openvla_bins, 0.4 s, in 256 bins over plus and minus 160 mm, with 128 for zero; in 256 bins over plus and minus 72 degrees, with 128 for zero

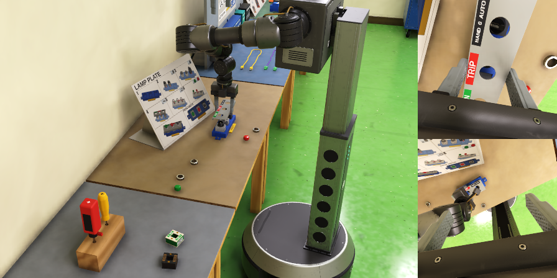R 53 -567 2210, 0 86 52, 53 -44 72, 110. L 68 -134 2281, 1 86 52, 96 14 -25, 58. Base. Camera 1166, 0 -85 -52

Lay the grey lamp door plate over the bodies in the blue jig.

128 128 128 128 128 128 255 128 145 138 128 128 128 111 128 128 128
